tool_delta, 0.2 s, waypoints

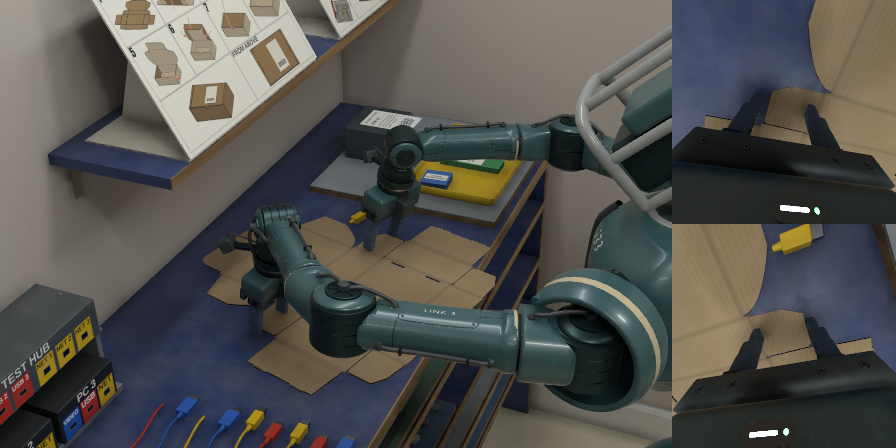R 46 1016 1620, -19 97 12, 70 5 71, 61. L -155 1015 1376, -14 98 16, 58 -5 82, 61. Base. Camera 1851, -2 52 85, 100 4 0

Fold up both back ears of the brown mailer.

R499489490502500500499 L502510491498500501499 B500500500
